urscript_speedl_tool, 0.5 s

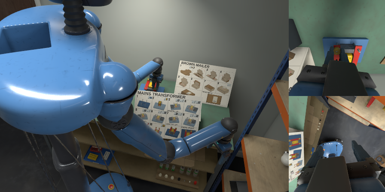R 409 909 608, 0 100 0, 38 0 -93, 94. L 123 970 1227, 0 100 0, -92 0 39, 22. Base. Camera 1936, 3 65 76, 100 -4 0

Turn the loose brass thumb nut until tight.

speedl(in_tool([0.000, 0.000, 0.000, 0.00, 0.00, 0.00]), a=5) # right
rq_move(0) # right
speedl(in_tool([0.000, -0.002, 0.001, 0.00, 0.00, -1.89]), a=5) # left
rq_move(166) # left
set_base([0.000, 0.000, 0.000])
